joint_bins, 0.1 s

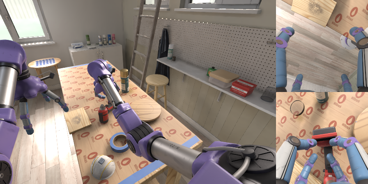R joints 51 4 70 29 -124 -125, 798 -368 1047, 34 -29 -90, -87 27 -42, 48, tips 0 -34 179, 39 4 181, 0 34 179, -33 0 179. L joints 75 -21 40 62 -157 151, 737 6 1139, 0 0 -100, -42 -91 0, 195, tips 0 110 179, 110 0 179, 0 -110 179, -110 0 179. Camera 89 -56 1551, 66 -52 -54, -62 -78 0

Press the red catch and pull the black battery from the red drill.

124 130 132 132 131 128 63 128 128 128 127 127 128 128 128 128 128 128 128 128 128 128 127 129 127 255 128 128 128 128 128 128 128 128 128 128 128 128
